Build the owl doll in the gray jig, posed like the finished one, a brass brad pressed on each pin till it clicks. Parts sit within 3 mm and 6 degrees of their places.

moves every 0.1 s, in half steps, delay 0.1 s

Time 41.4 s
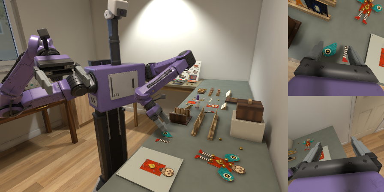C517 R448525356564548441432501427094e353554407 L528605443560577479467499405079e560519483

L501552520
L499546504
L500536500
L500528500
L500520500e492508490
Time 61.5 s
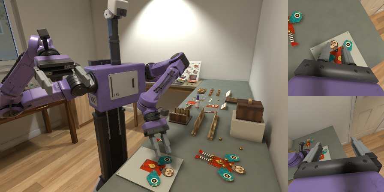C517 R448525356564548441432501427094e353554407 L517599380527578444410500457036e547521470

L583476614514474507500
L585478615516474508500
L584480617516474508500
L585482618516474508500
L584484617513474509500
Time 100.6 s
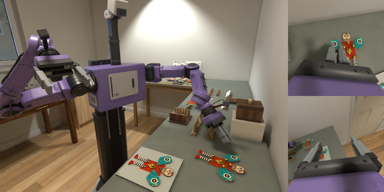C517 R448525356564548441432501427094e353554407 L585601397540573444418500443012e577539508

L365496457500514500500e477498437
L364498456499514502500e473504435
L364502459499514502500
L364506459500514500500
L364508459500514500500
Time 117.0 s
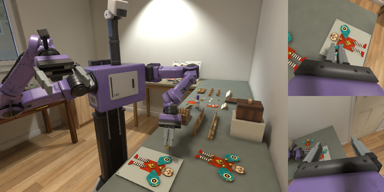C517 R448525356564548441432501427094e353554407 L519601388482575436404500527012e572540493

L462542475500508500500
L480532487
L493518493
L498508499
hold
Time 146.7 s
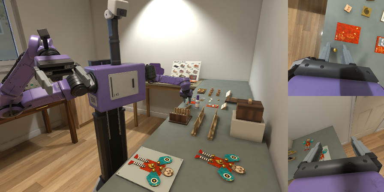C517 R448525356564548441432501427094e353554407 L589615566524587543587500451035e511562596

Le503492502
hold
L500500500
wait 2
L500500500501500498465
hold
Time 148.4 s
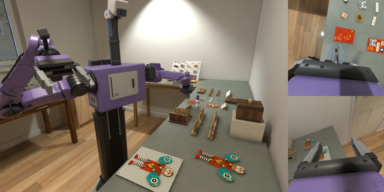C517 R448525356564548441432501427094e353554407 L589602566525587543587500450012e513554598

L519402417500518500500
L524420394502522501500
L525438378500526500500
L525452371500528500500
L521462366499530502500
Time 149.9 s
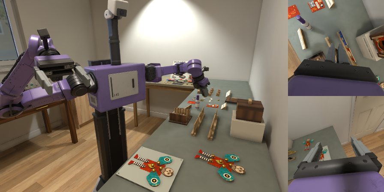C517 R448525356564548441432501427094e353554407 L596577488546586520540500408012e570542562

L469510360500542500500
L463514363497542501500
L456516366497542501500e522514397
L448518371497542501500e516516398
L443520372498542499500e508520397
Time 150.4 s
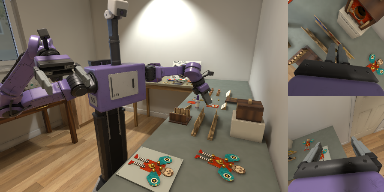C517 R448525356564548441432501427094e353554407 L589579459549587506511501401012e579542539

L435522376498544499500
L429524379498544499500
L421526384500544500500
L415528389500542500500
L409530395499542502500
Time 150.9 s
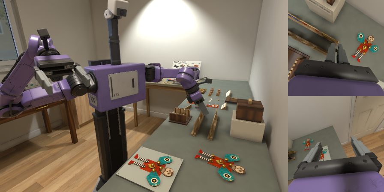C517 R448525356564548441432501427094e353554407 L575584433549587491480501402012e579545517

L404530401497542501500
L400532408497542501500e470530418
L395532412498542499500e466530420
L392534417498540499500e461532422
L386534423500540500500e455532423
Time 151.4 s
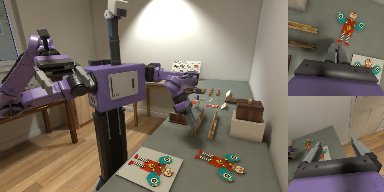C517 R448525356564548441432501427094e353554407 L554591412544587477452501412012e574550498

L384536429499538502500e453530429
L381538434499538502500
L380538438497536501500
L379540444498536499500
L376542448498536499500
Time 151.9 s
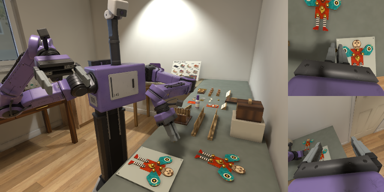C517 R448525356564548441432501427094e353554407 L529598397536587466430500428012e564556482

L375544454500536500500
L385546460500532500500
L405542469499526502500
L433536478497518501500
L460530488
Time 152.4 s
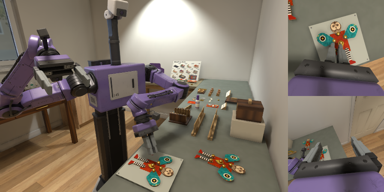C517 R448525356564548441432501427094e353554407 L504607388527587459416501446012e550561470

L480522494500506500500
hold
L498504499500502500500
hold
L502500501
hold
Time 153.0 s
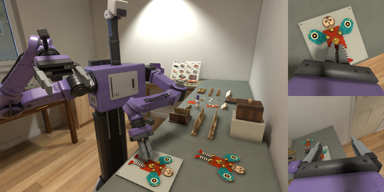C517 R448525356564548441432501427094e353554407 L500611387525587457414500449012e547564469

hold
L502502501
L500504500
L500506500
L500508500
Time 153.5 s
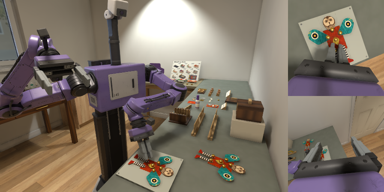C517 R448525356564548441432501427094e353554407 L501611387525587457414500449012e547564469

L500508500
L500508500e498512503
L500506500
L500506500
L500508500
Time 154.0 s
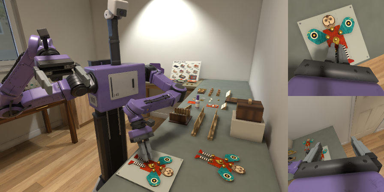C517 R448525356564548441432501427094e353554407 L500612387526587457414500449012e547565469

hold
hold
hold
L500500500500500500510
L500500500500500500507
hold
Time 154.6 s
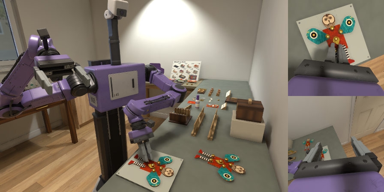C517 R448525356564548441432501427094e353554407 L500613387526587457414500449014e546566469

hold
L502496501
L502488501
L502482501
L500480500
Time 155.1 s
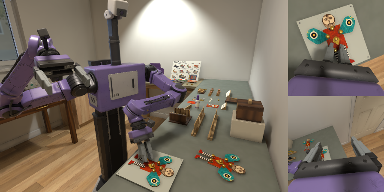C517 R448525356564548441432501427094e353554407 L501613387526587457414500449019e547566469

L500486500
hold
hold
hold
L501500498500500500481
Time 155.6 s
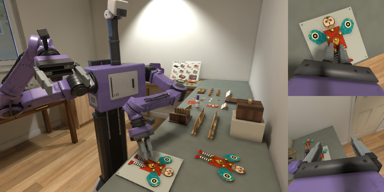C517 R448525356564548441432501427094e353554407 L501610387526587457414500449019e547564469

hold
hold
hold
L500502500
L500506500
L500514500
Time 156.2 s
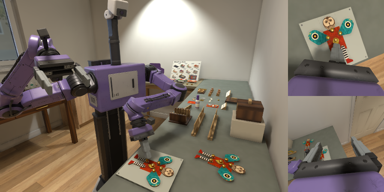C517 R448525356564548441432501427094e353554407 L501610387526587457414500449000e547564469

L502520501
L502522501
L503524499
L503528499
hold
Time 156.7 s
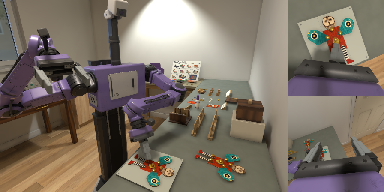C517 R448525357564548441432501427094e353554407 L501612387526586456414500450000e547565469

L503528499
hold
L503520499
L502510501
L502504501
L502502501
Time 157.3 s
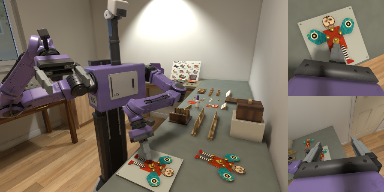C517 R448525357564548441432501427094e353554407 L501612387526586456414500449000e547565469

hold
hold
L500494500
L502482501
L507460504
L516444513500498500500
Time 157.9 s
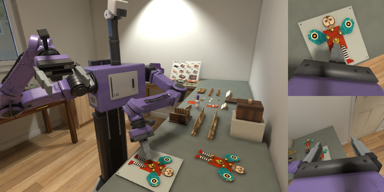C517 R448525356564548441432501427094e353554407 L501611387525587457414500449000e547564469

L546440532498494499500
L578448553498488499535
L604462571498486499500
L613470579498484499500e586486585
L614478585497484498500e578492592
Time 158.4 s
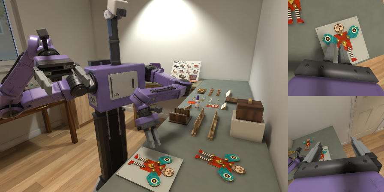C517 R448525356564548441432501427094e353554407 L511600394528586457416500445034e557558475

L613482586498482496500e575496601
L612486588498482496500e567492606
L612488588499482497500
L613488591499484497500
L612492592499484497500
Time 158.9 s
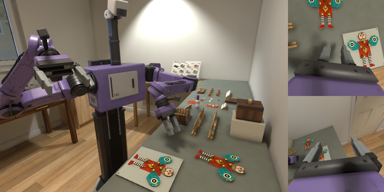C517 R448525356565548441432501427094e353554407 L535596412534584459423500436035e572556497

L611492594499484497500
L608492595498482496500
L607492596498482496500
L606494598498482496500e501490637
L605496600499482497500
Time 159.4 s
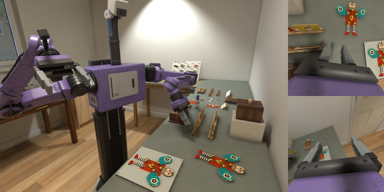C517 R448525356564548441432501427094e353554407 L557594432541583462431500427035e579553524

L602498600499482497500
L602496600499482497500
L599496601498484496500
L598496602498484496500
L597498604498484496500
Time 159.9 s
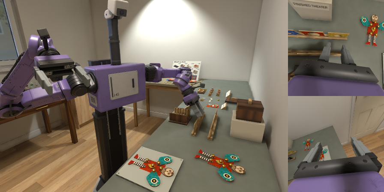C517 R448525356564548441432501427094e353554407 L579593453547582466441500419035e575549553

L596498606499482497500
L595500607499482497500
L594500609499482497500
L591500610498482496500e432462570
L590500611498482496500
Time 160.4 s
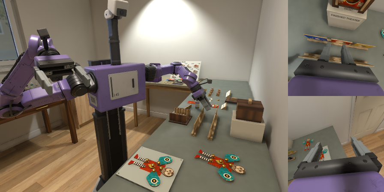C517 R448525356564548441432501427094e353554407 L599593475552580471451500413035e562541574

L587502612498484496500
L587502612499484497500
L586502614499484497500
L585504615499482497500e453482531
L584504617498482496500
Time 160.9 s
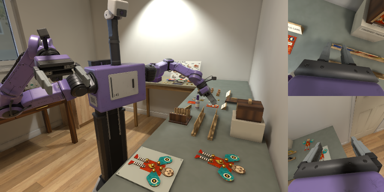C517 R448525356564548441432501427094e353554407 L617593499557579477462500407035e549535585

L581506618498482496500
L578506618499484494500
L577506620501484496500
L574508620501484496500e485498509
L574510620499482497500e492498504
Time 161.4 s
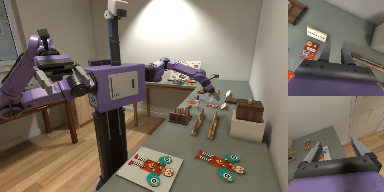C517 R448525356564548441432501427094e353554407 L634594524562577483474500403035e541534590

L571510621501482496500e496498502
L570512623501482496500e503506499
L569514624501484496500e506512499
L566516625499484497500e513510494
L565520627499484497500
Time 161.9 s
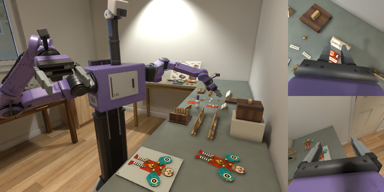C517 R448525356564548441432501427094e353554407 L650597550565575491486500401035e541534590

L562524624501482496500
L560528620501484496500
L550532602501486496500
L538534580501490496500
L525532550501492498500
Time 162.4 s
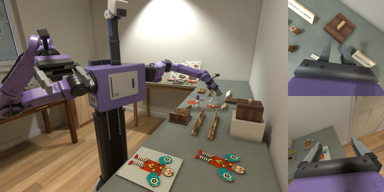C517 R448525356564548441432501427094e353554407 L662602576567574498498500400035e545538588

L513526528
L505516510
hold
L500502500
hold
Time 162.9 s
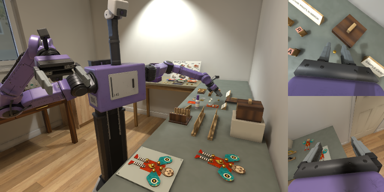C517 R448525356564548441432501427094e353554407 L666607583568573501501500400035e548541586

hold
L500510500
L501522498
L501534498
L501536498
L498534499
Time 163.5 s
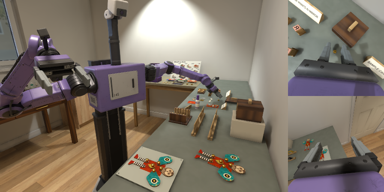C517 R448525356564548441432501427094e353554407 L666611582568573501501500400035e549542585

L498528499
L498520499
L500512500498500499500
L500506500
hold
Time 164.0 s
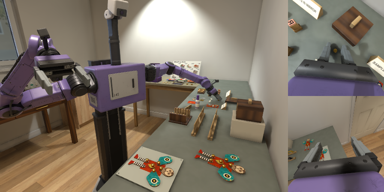C517 R448525356564548441432501427094e353554407 L666616582568573501501500400035e551543584

hold
hold
L500500500500500500465
hold
hold
hold
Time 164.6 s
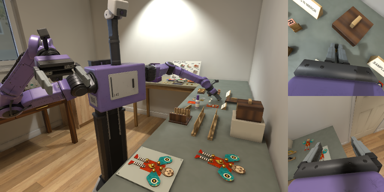C517 R448525356564548441432501427094e353554407 L666616582568573500501499400012e551543584

L500494500
L500486500
L497470493
L494454484500502500500e485480509
L483444460500506500500
L470440425500510500500
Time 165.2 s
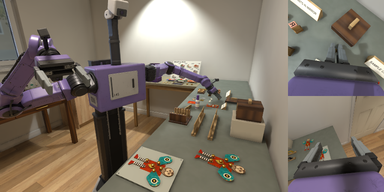C517 R448525356564548441432501427094e353554407 L665612582568573500501499400012e549542585

L458446396500514500500
L450454379500516500500
L446462374500518500500
L445470373500520500500
L442476373500520500500
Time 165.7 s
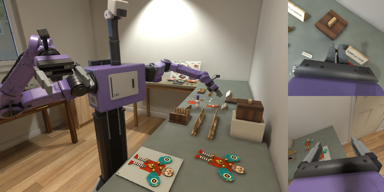C517 R448525356564548441432501427094e353554407 L657601562568573494492500400012e543537589

L439480371499520502500e493488503
L436482372499518502500e497488501
L435482373499518502500e505490496
L434484375500518500500
L432486377500520500500
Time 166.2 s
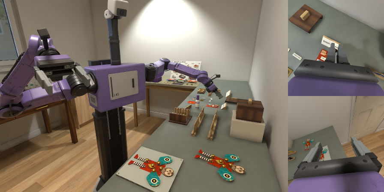C517 R448525356564548441432501427094e353554407 L645596535567573485478500402012e542534590

L430488377500520500500
L427490378499520502500
L424490379499518502500e527502484
L423490380500518500500
L422492382500520500500
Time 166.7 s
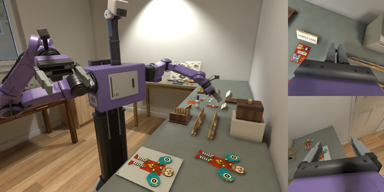C517 R448525356564548441432501427094e353554407 L630594509564573476465500406012e545536588

L419492382500520500500
L418494384499520502500
L415496385499520502500
L413496388500518500500
L410496389500520500500
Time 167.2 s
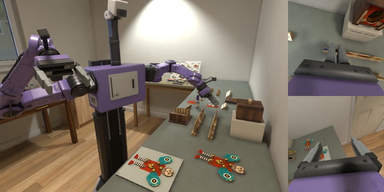C517 R448525356564548441432501427094e353554407 L613592484560573467452500412012e555539581

L409496390500518500500
L409498390497520501500
L408500392498520499500
L406500395500520500500
L403500396500520500500
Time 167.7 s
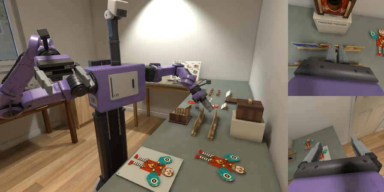C517 R448525356564548441432501427094e353554407 L594592461555573459440500420012e567545567

L400500397500518500500
L399502398500518500500e539536382
L397504402500520500500e530534378
L398506404499520502500e520532382
L395506405499520502500e512524376
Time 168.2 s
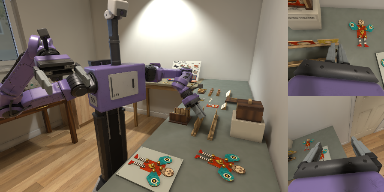C517 R448525356564548441432501427094e353554407 L574592439549573452430500429012e577551543

L394506407499518502500e502520372
L391506407500518500500e495518372
L392508410498518499500
L391510412498520499500
L389510413498520499500
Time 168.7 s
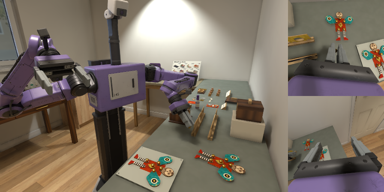C517 R448525356564548441432501427094e353554407 L551593419542573446421500439012e578555516

L388512415499520502500
L387514417499518502500
L386518418499518502500e440518394
L384520422500518500500e435524402
L383524423500518500500e429522408
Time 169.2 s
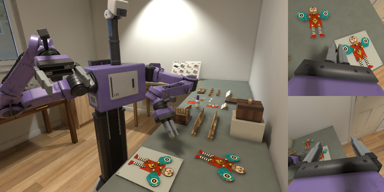C517 R448525356564548441432501427094e353554407 L528596400534573441414500450012e569557492

L383530426500518500500e423524416
L385538427499518502500
L399544436499516502500
L419546449499514502500
L445544467
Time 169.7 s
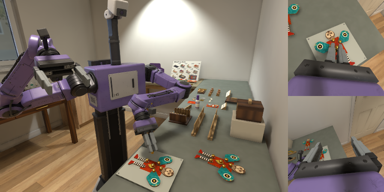C517 R448525356564548441432501427094e353554407 L504603384527573437408500461012e553563473

L469538482
L488526492
L497514498500502500500
hold
L502502501
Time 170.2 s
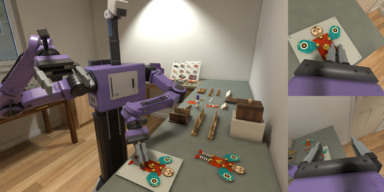C517 R448525356564548441432501427094e353554407 L496610380524573436407499464012e546567470

hold
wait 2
L501502503
L501504503
L501506503
L500506500
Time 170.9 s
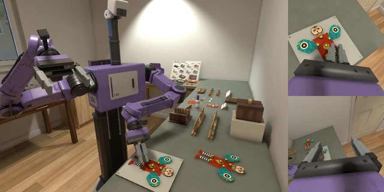C517 R448525356564548441432501427094e353554407 L496611380524573436406500465012e547567470

L500508500
L500508500
L500508500
L500506500
L500506500
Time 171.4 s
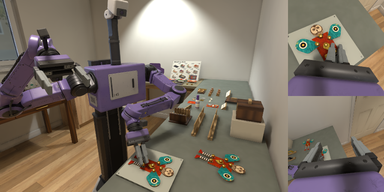C517 R448525356564548441432501427094e353554407 L496612380524573436406500465012e547568470

hold
hold
hold
L500502500500500500510
L500502500500500500507
L500500500
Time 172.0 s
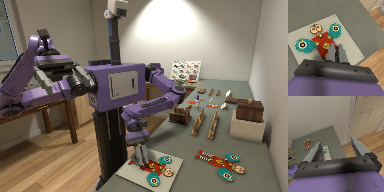C517 R448525356564548441432501427094e353554407 L496613380524573436406500465022e546568470

hold
L501494503
L502488501
L502482501
L500480500
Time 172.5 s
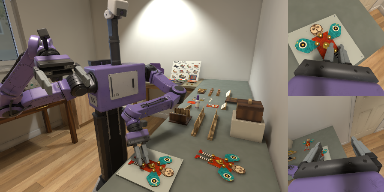C517 R448525356564548441432501427094e353554407 L496612380524573436406500465019e547568470

L500484500
hold
L501498498
hold
L500500500500500500481
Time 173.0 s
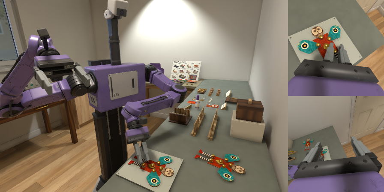C517 R448525356564548441432501427094e353554407 L496609380524573436406500465019e547566470

L500500500
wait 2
L500502500
L500508500
L500514500
L500518500
